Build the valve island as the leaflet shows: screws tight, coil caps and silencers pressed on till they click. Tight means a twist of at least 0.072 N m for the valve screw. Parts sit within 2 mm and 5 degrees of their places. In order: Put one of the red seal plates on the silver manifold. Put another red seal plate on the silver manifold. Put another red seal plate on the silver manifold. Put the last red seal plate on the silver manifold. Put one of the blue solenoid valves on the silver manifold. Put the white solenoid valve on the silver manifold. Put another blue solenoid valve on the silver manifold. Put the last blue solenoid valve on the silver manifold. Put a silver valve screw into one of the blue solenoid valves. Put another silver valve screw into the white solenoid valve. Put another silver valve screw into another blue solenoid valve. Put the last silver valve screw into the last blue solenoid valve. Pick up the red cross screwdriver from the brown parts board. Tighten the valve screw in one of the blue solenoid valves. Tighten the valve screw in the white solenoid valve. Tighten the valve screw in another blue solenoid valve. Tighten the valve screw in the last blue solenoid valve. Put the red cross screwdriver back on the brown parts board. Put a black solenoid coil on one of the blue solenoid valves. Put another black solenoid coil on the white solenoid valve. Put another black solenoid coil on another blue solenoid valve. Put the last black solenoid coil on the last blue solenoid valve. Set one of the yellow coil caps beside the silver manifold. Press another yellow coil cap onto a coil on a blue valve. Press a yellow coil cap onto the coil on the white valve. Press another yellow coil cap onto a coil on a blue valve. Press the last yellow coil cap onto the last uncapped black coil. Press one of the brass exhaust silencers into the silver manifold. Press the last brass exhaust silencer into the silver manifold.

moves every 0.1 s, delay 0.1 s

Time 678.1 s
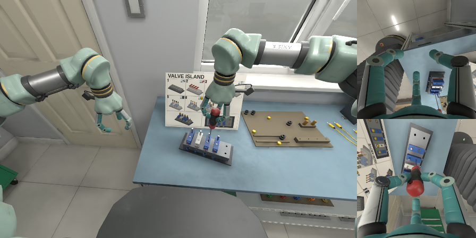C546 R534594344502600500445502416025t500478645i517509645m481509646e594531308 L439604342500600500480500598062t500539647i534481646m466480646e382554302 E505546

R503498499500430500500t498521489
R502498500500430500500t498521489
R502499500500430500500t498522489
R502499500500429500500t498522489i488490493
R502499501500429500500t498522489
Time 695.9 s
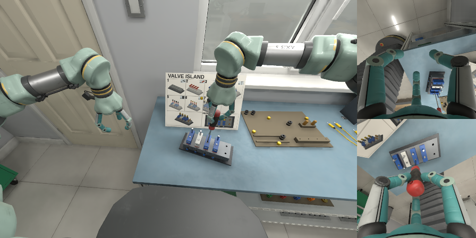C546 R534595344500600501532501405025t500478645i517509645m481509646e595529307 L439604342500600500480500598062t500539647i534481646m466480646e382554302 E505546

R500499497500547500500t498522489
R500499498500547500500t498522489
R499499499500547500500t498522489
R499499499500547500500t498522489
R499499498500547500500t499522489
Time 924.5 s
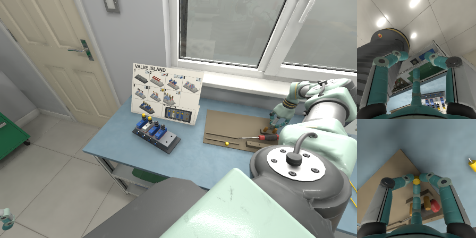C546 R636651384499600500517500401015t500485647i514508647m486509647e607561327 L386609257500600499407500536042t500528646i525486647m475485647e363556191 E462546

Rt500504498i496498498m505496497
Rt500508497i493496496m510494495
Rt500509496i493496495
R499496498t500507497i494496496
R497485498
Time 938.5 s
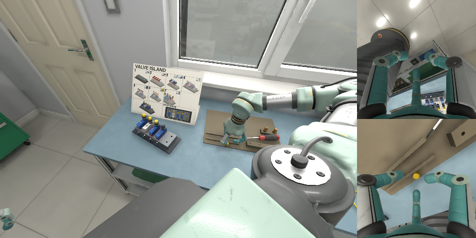C546 R563646353500600500516500401041t500465637i522513633m478513633e615554319 L386609257500600499407500536042t500528646i525486647m475485647e363556191 E462546

Rt500508497
Rt500506499
R499498499t500500501i499499499m501500499
R498498499t500494502i496498498m504498498
Rt500502500i499500500m501500500
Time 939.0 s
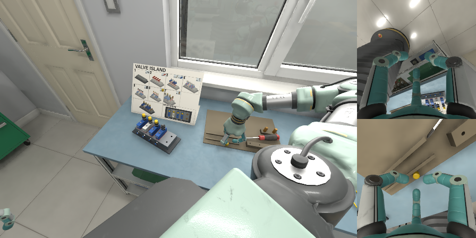C546 R562645353500600500516500401032t500474633i520511633m480512632e615554319 L386609257500600499407500536042t500528646i525486647m475485647e363556191 E462546

Rm499500501
Ri502501501m498501501
hold
hold
R501508498500500501500
R502516498
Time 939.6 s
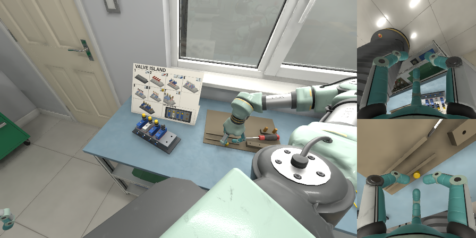C546 R562645353500600500516500401030t500476633i520511633m480512633e615554319 L386609257500600499407500536042t500528646i525486647m475485647e363556191 E462546

R502519498
R501515499
R500509499
hold
hold
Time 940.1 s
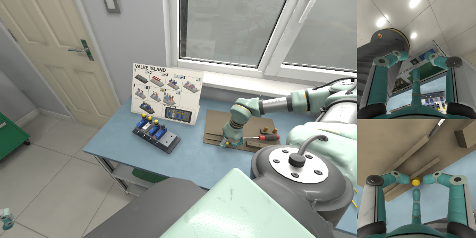C546 R562653352499600500516500401030t500476633i520512633m480512633e613555321 L386609257500600499407500536042t500528646i525486647m475485647e363556191 E462546

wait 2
Rt500505500i495497500m505497500
hold
Rt500505500m505497500
Rt500504500i495497500m505497500
Rt500503500i495497500m505497500
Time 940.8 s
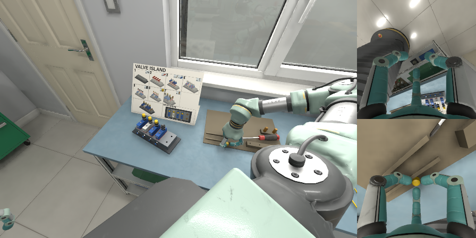C546 R562653352499600500516500401020t500481633i516509633m484509633e613555321 L386609257500600499407500536042t500528646i525486647m475485647e363556191 E462546

Rt500504500i495497500m505497500
Rt500504500i495497500m505497500
R500498499500499500500t500500499i499500499m501499499
Rt500502498i496498497m504498497
Rt500503497i495497495m505497495
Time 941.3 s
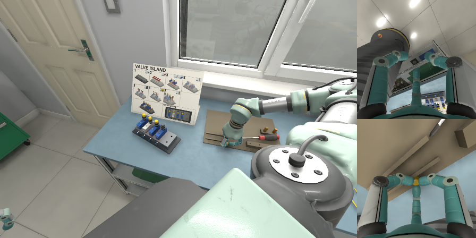C546 R562652352500600500517500401011t500485633i511506634m489506634e613555321 L386609257500600499407500536042t500528646i525486647m475485647e363556191 E462546

Ri495497496m505497496
Ri494497496m506497496
Rt500505497i493496495m507496495
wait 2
R500495499
R500492499
R500489499
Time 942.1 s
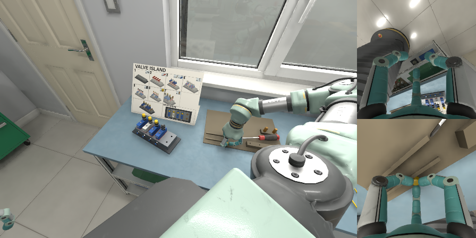C546 R562652352500600500517500402011t500485633i511506633m489506633e613555321 L386609257500600499407500536042t500528646i525486647m475485647e363556191 E462546

R500490499
hold
R500496499
hold
hold
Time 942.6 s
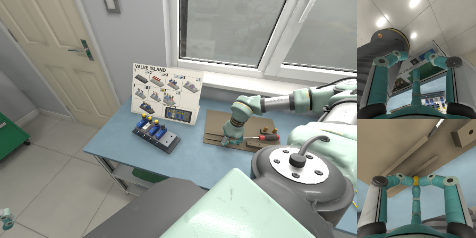C546 R562649352500600500517500402011t500485633i511506633m489506633e614554320 L386609257500600499407500536042t500528646i525486647m475485647e363556191 E462546

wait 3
R488492501
R473486503
R456479506
R447476507
R441474508
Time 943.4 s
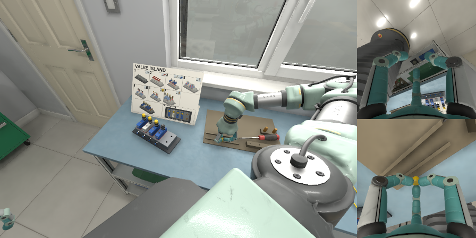C546 R554645354499600500517500401011t500485633i511506633m489506633e611556324 L386609257500600499407500536042t500528646i525486647m475485647e363556191 E462546

R439474509e460507539
R438476509501500500500e455503540
R438477509
R438479509
R438480509
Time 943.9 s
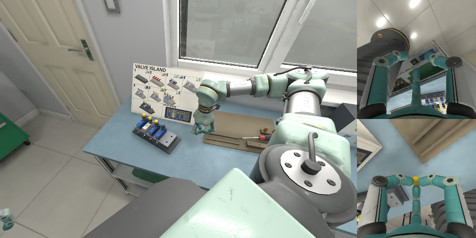C546 R524634358500600501517501401011t500485633i511506633m489506633e593558340 L386609257500600499407500536042t500528646i525486647m475485647e364556191 E462546

R437481509
R437483509
R437483509501501500500
R438484509i493495495
R446488507
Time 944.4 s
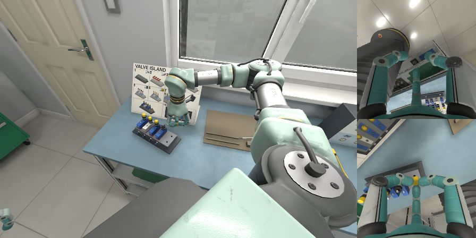C546 R495626363500600501517501401011t500485633i511506633m489506633e568558353 L386609257500600499407500536042t500528646i525486647m475485647e364555191 E462546

R457494506
R475504503
R489511502
R498511500
hold
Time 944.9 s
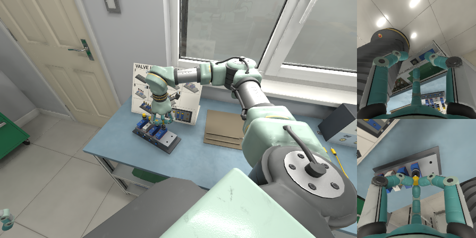C546 R481627365500600501516501401011t500485633i511506633m489506633e551558357 L387609257500600499407500536042t500528646i525486647m475485647e364555191 E462546

hold
hold
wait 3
R502499499
hold
R502499500
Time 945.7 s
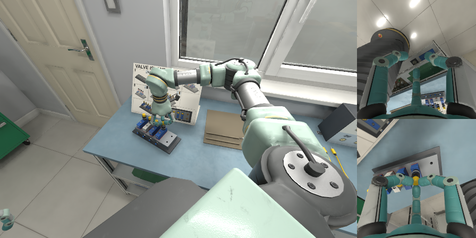C546 R481628365500600501516501401011t500485633i511506633m489506633e550559357 L387609257500600499407500536042t500528646i525486647m475485647e364555191 E462546

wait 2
R501498499
hold
R500499498501500500500
R499500498502500500500
hold
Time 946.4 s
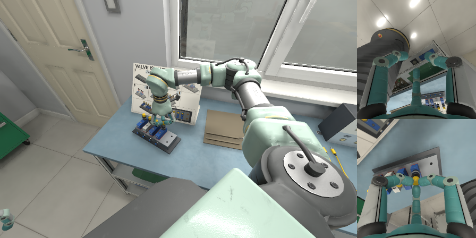C546 R481627365500600502516502401011t500485633i511506633m489506633e551559357 L387609257500600499407500536042t500528646i525486647m475485647e364555191 E462546

hold
hold
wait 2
R500500500
R499501499501500501500
hold
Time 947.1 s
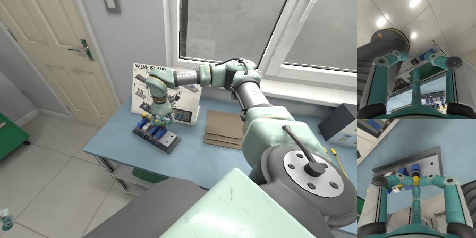C546 R480628365500600503516503401011t500485633i511506633m489506633e550559357 L387609257500600499407500536042t500528646i525486647m475485647e364555191 E462546

hold
R501500499501500500500
R501502499i493494494
R501505499
R501506499
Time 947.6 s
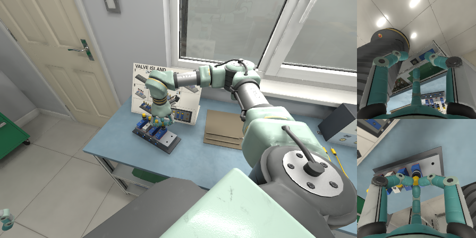C546 R480629365499600505516505401011t500485633i511506633m489506633e550560357 L387609257500600499407500536042t500528646i525486647m475485647e364555191 E462546

R501506499
R501505500
R500504500
hold
R500499500
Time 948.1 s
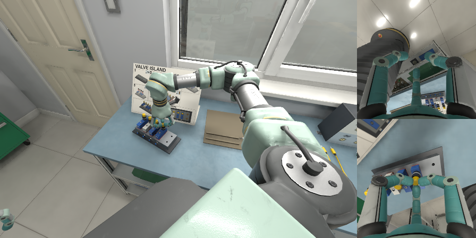C546 R480631365499600505516505401011t500484633i511506632m489506632e550561357 L386609257500600500407500536042t500528646i525486647m475485647e364556191 E462546

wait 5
R500498500
R500496500
hold
hold
hold
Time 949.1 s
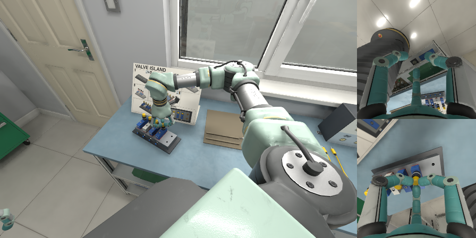C546 R480631365500600504516504401011t500484633i511506633m490506633e550561357 L386609257500600499407500536042t500528646i525486647m475485647e364555191 E462546

hold
hold
R501499499
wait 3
Rt500504497i496497497m504497497
Rt500501500i499499500m501500500
Rt500499500i501501500m499501500
Rt500497500i503501500m497501500
Rt500495500i504502500m496502500
Ri506504500m494504500
